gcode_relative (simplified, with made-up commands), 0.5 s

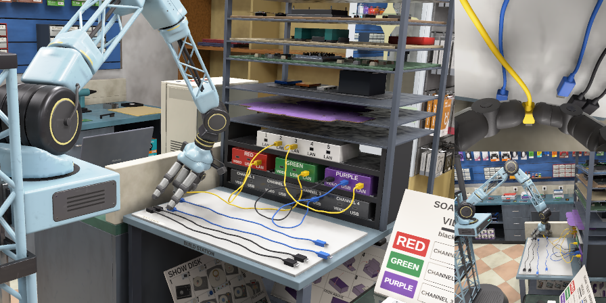R 664 238 59, -10 38 -92, -97 -24 1, 7, tips 0 -18 158, 30 108 170, 0 13 160, -30 106 171. Base. Camera -443 -998 579, 71 67 -23, 69 -72 3

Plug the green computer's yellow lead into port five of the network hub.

G91 G1 X-37.8 Y-51.2 Z45.8 A-9.1 B-14.3 C-6.9 S0.0
M100 (index) 0.0 -7.5 4.4
M100 (ring) 0.0 -6.6 2.5
